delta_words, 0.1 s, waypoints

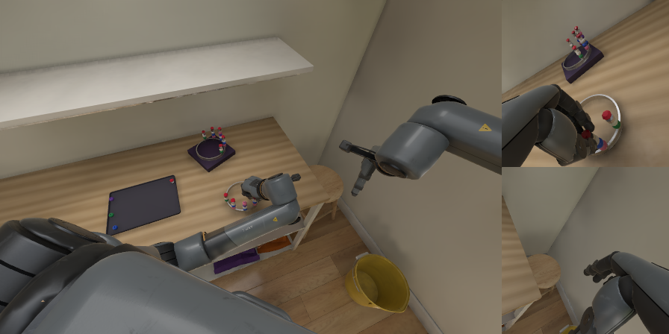R 306 427 309, 0 100 0, 61 0 79, 96, tips 17 -13 122, 29 106 123, 6 107 125, -18 107 121. L 17 635 369, 0 100 0, 70 0 -72, 9, tips 17 -33 123, 25 -58 125, 6 -59 125, -13 -40 66. Camera 1500, 0 78 63, 100 0 0

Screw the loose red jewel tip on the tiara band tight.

R right 0 tipaway 0 L up 1 near 1 tipaway 0 close 9t501494498i500503499m500501499r500500497
